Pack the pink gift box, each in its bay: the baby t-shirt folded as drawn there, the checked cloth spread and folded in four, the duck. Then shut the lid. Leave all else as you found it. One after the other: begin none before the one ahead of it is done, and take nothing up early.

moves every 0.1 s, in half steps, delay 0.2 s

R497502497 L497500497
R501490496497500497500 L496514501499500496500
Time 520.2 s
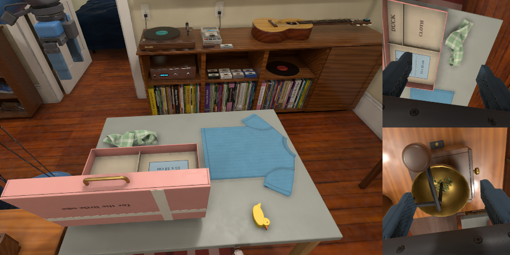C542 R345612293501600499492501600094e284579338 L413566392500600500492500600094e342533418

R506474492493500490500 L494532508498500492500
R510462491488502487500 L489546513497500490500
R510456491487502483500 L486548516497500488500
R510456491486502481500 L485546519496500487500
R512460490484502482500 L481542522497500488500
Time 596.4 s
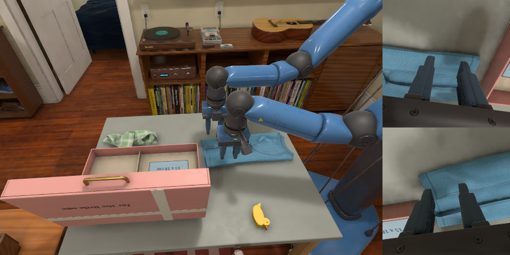C542 R517644409499600493600501507036e593589438 L527642376497600506400497492034e607594359

R493526496 L476530511
R493526496 L478532510500502500500
R495524495 L482532509
R497524497 L484530509
R498520499 L488526508
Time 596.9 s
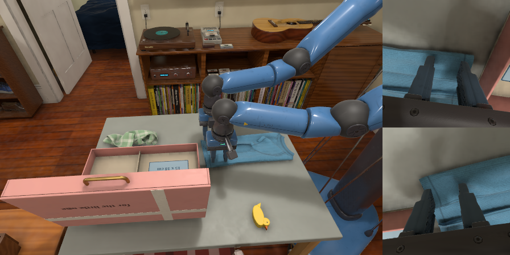C542 R514652407500600493600500507036e590585437 L520651380500600507400500493034e599587361

R499512498 L493516504
hold
hold
hold
hold
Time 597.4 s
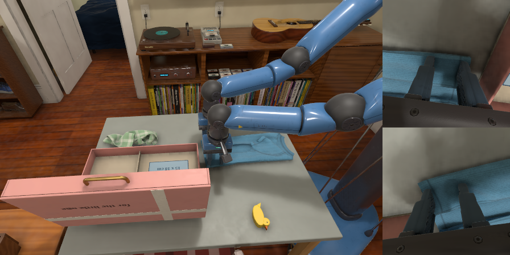C542 R514656407500600493600500507036e588583436 L517656381500600507400500493034e595583362

hold
R498502501 L499502502
R496506501 L497506503
R496506499 L495506504
R496506499 L493504504
R498506499 L495504504
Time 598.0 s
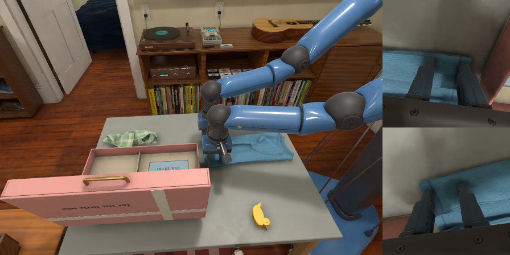C542 R513657407500600493600500507036e588583436 L517657381500600507400500493034e594582363

R500506500 L500506500
L502506499
R500502500 L500506500
R500504500 L500506500
R500504500
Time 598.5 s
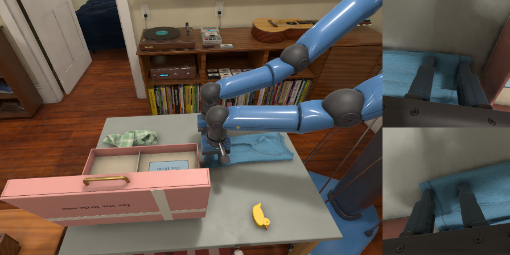C542 R513658407500600493600500507036e587581436 L516658382499600507400500493034e593580363

R500506500
L500506500
R500506500
L502508499
hold
R500508500
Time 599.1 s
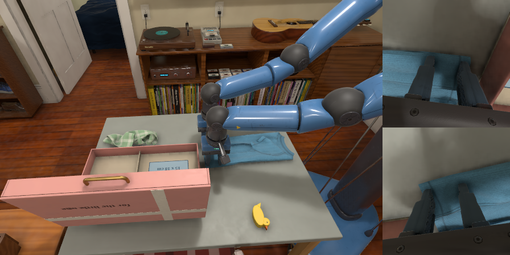C542 R513658407500600493600500507036e586581436 L516658382499600507400500493034e592579363

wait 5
R500508500500500500495 L502508499499500498497
R502508499
R504508499499500498490 L504508501499500498493
R504508501 L506508500
R504508501500500500496 L506508500502500499490
R506508500 L508508500
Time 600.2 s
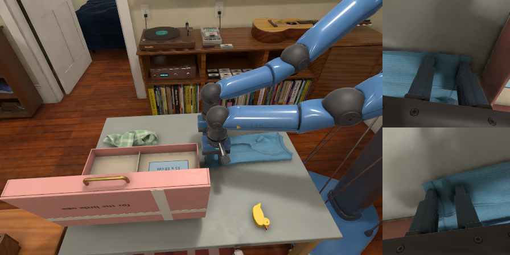C542 R513658407500600493600500507027e586581436 L516658382499600507400499493034e592580363

R508508500501500498495 L508508500499500498494
R508510500 L508508500
R506508500500500500496 L506508500499500498495
R509508502 L508508500
R509510502499500498495 L508508500499500498496
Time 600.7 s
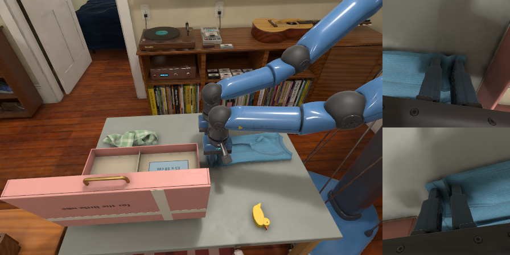C542 R514658407500600493600500507018e587582436 L517658382499600507400499493018e594582363

L508508500
R506510500499500498497 L508510500501500498496
R509508502
R509510502 L508510500
R508510500 L510510499
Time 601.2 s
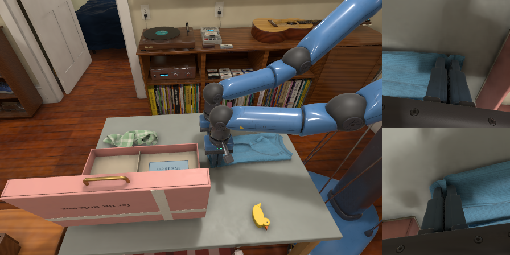C542 R515658407500600493600501507006e589584436 L518658382499600507400499493007e596583363

R509510502
L508508498
hold
R504510501 L504510499
hold
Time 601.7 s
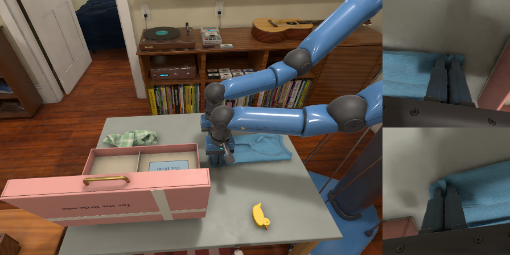C542 R516658407500600493600501507006e590586437 L519658382499600508400499493007e597585363

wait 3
R504504501501500498500 L504504499498500499500
R504498501 L504498499
R504492501501500498500 L504492501499500498500
R506486500 L506486500
R506482500 L506482500
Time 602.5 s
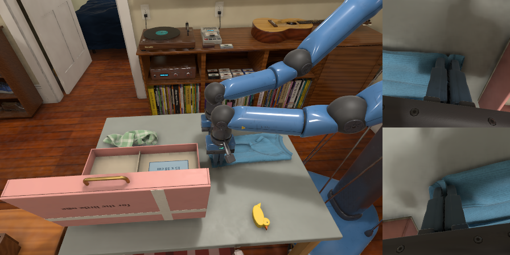C542 R516658407500600493600500507006e591586437 L520658382499600507400500493007e597585363

R508482500 L506482500499500502500
R508482500499500504500 L506482500499500504500
R509482502498500509500 L511482501500500506500
R511480501498500509500 L511480503500500508500
R515480502500500508500 L515480502499500511500
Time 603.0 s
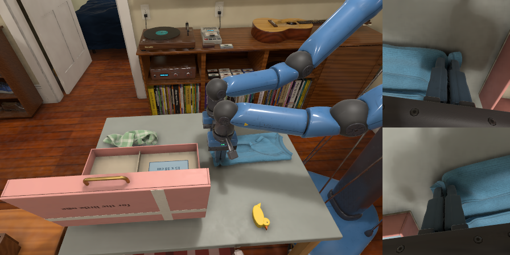C542 R518654407500600493600501507006e594589437 L521654382498600506400499493007e600588363

R519480503501500510500 L517480501499500511500
R521480502499500511500 L519480503498500509500
R521480502499500511500 L522480504499500511500
R524482504499500511500 L524482504499500511500
R528482505499500511500 L528484503501500510500
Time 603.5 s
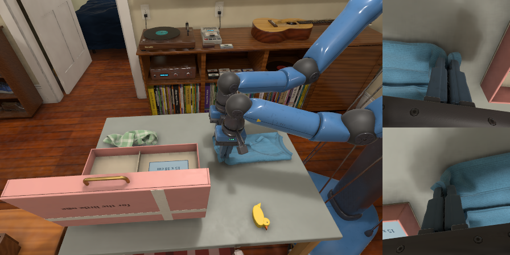C542 R522648408490599493599510507006e603596440 L525648383489599506401490493007e609595362

R530484504499500511500 L528484505501500510500
R532484503501500510500 L532484503499500511500
R535484505501500510500 L535484505499500511500
R537486504499500511500 L535488505499500511500
R537488506499500511500 L537488504499500511500
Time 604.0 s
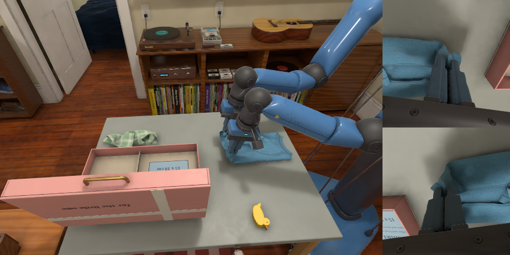C542 R530643409480598492598521507006e614603443 L533643384479598505402479493007e621602361

R539490506499500511500 L539490506499500511500
R541492505499500513500 L541492505499500513500
R541494505499500513500 L541494505499500513500
R543494505499500511500 L541496507499500511500
R543498507499500511500 L541498507499500511500
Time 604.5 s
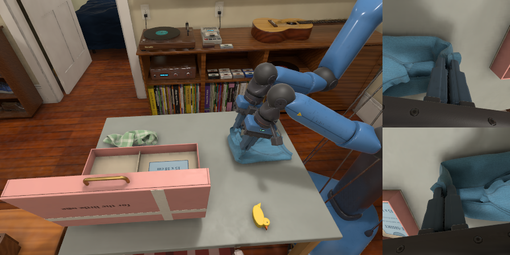C542 R541640410469595491595531507006e628609447 L543640385468595504405468493007e635608359

R541500507499500513500 L541500505499500513500
R541502505499500513500 L541502505499500513500
R541502505499500511500 L539502506499500511500
R541506505499498511500 L539504506499500511500
R539508506499498513500 L537508506499500513500
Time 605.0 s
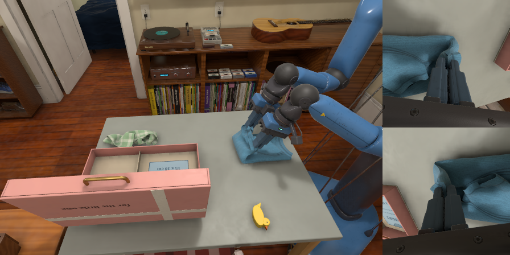C542 R552640412459591490590542506006e643612453 L555640387457590504410458493007e650611355

R537508506499500513500 L535510505499500513500
R535510505499500511500 L535510505499500511500
R532512503499500511500 L532510503499500511500
R530512504499500511500 L530514504499500511500
R528512505499500511500 L526514505499500511500
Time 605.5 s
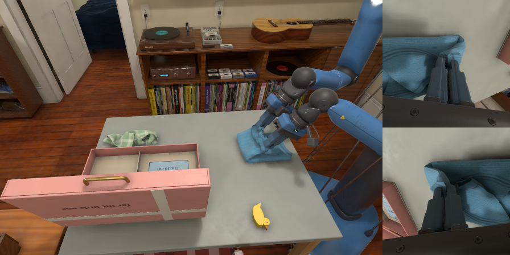C542 R563642413449585489585552507006e658612462 L565642388448585502415448494006e663612349

R526514503499500511500 L524514504501502510500
R523516502499500511500 L521516502501500510500
R521516502499500511500 L521516502499500511500
R518516503499500511500 L519516501499500511500
R516516504500500508500 L515516502501500510500
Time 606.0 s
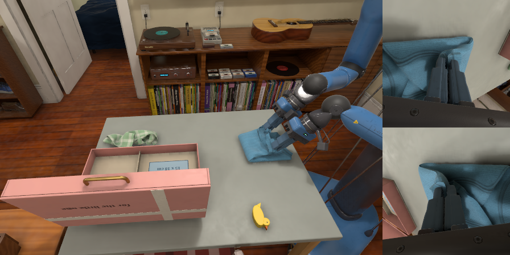C542 R570645414440580489579560506006e667610470 L572646389439579502421440494006e672611342

R513516503500500508500 L513516503500502508500
R511516501498500509500 L511516501498502509500
R508514500498500507500 L508516500498500507500
R506514500499500504500 L506514500
R504514501 L504514501501500502500
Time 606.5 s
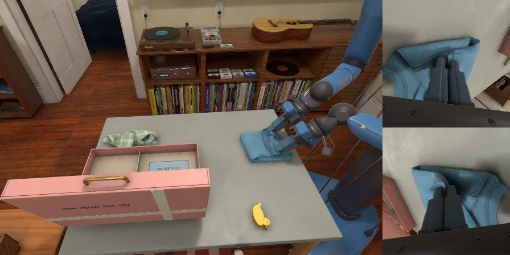C542 R574650415434574488574567506006e671608477 L576650390432574502426432495006e677610337

R504514501 L502514501
R502512501 L502512501
R500510500 L502510499
R500506500
hold
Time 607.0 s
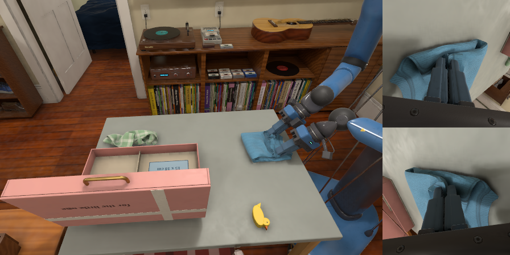C542 R576654415432573488573569505006e672607478 L577654390431572502428431495006e677609335

L500500500
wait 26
R504496501500500500505 L502496501500498500504
R506492500502500499518 L506492500499498498517
R508490500 L508490500
R508488500500500500514 L508490500501500498519
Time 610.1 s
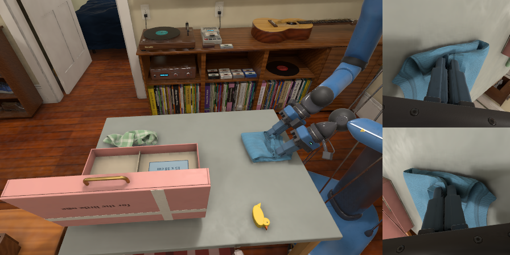C542 R576654415432573488573569505006e672607479 L578654390431572501428431495006e677609335

R511490501501500496500 L511488501503500495500
R513490503501500489500 L513488503502500491500
R517488501501500487500 L515490502501500487500
R517490501501500487500 L517490501501500487500
R517490501501500487500 L517490501501500487500
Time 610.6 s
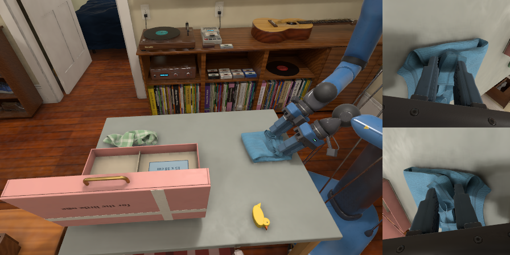C542 R579651415436576489576565506025e672607480 L581651390435576502424435494025e678609335

R515490500500500485504 L517490501500500485504
R510490499500500485500 L511490501500500485500
R506492500502500485506 L506492500502500485506
R504492501502500485500 L504492501502500485500
R502494499502500485500 L502492501500500485500
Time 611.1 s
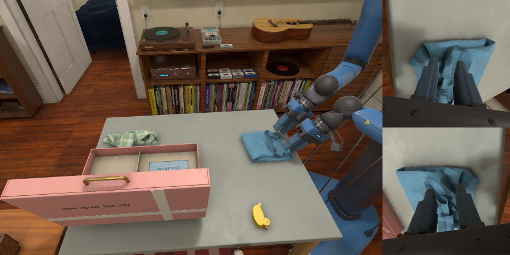C542 R583649416447584489584554506031e672607478 L585649391446584502416446494031e676610336

R502494499501500487500 L502494499500500485500
R504492499501500487504 L502494499502500485504
R504494501502500485500 L504494501502500485500
R502494499502500485500 L502492501501500487500
R502494499500500485500 L502492499501500487500
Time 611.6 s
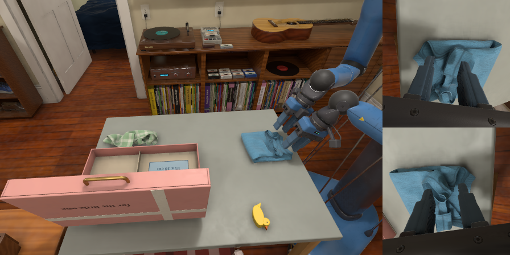C542 R584647416458590490590542507035e669609473 L586647391458591504409458493035e673611341

R500494500501500487504 L502494499501500487504
R501496502501502487500 L500496500501500487500
R500496500501500487500 L500498500501500487500
R502496499501500489500 L500498500501500487500
R500496500501500489503 L500498500501500489503
